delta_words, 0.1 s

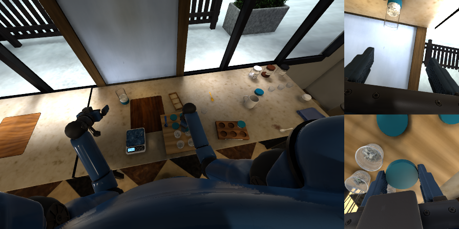R 97 802 405, 0 100 0, 57 0 82, 57. L -422 582 408, -15 53 83, -98 0 -18, 94. Base. Head -10 57. Camera 894, 0 84 54, 100 0 0

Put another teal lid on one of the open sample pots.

R right 12 down 7 near 9 tipaway 0 close 10 L near 1 B500500500 E500500
